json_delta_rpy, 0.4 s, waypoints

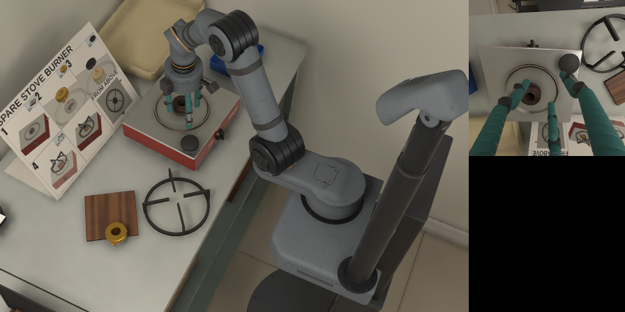R 535 -147 142, 0 0 -100, -63 77 1, 75. Base. Camera 3 835 1608, 20 -52 -83, -91 -41 4

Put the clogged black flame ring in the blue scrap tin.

{"arm": {"position": {"x": 33.3, "y": -45.9, "z": -0.7}, "rotation": {"roll": -0.1, "pitch": -0.3, "yaw": 0.0}}}
